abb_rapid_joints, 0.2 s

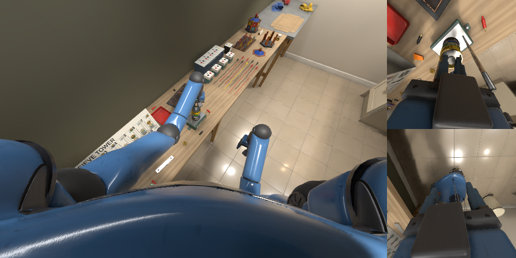R joints 14 -5 118 0 -113 11, 381 -292 98, 0 0 -100, -43 -90 0, 69. L joints -20 42 63 0 -104 24, 629 11 168, 0 0 -100, 6 -100 0, 18. Torso joints 771. Base. Camera 96 3 839, 48 2 -87, 5 -100 0
T_ROB_R: MoveAbsJ [14.2,-5.3,118.3,-0.1,-113.1,11.1], vmax, fine, tool0;
T_ROB_R: g_MoveTo 68.7;
T_ROB_L: MoveAbsJ [-20.4,41.6,62.7,0.2,-104.2,23.7], vmax, fine, tool0;
T_ROB_L: g_MoveTo 18.1;
Set_torso [771.3];
Set_base [0.0,0.0,0.0];

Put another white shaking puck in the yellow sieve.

T_ROB_L: MoveAbsJ [-20.3,41.3,62.8,0.2,-104.0,23.6], vmax, fine, tool0;
T_ROB_L: g_MoveTo 0.0;
